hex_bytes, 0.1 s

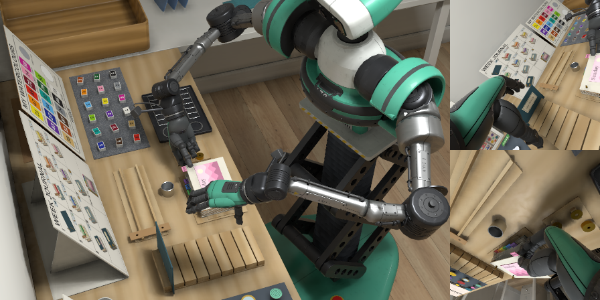R -87 1490 1461, 44 21 -87, -5 98 21, 0, tips 15 41 124, 24 53 125, 6 53 125, -10 43 56, -22 42 51. L -10 1347 1167, -21 98 8, 93 22 -29, 96, tips 15 12 123, 21 -106 124, 4 -106 125, -13 -107 122, -28 -104 102. Base. Camera 1553, 1 70 71, 100 -1 0

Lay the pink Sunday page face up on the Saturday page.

8008008007E47FE812FFF7F37B381A80D83480D7FF82880E800800800800800800800800800800800800000800800800800800800800800800800800800800800800800800800
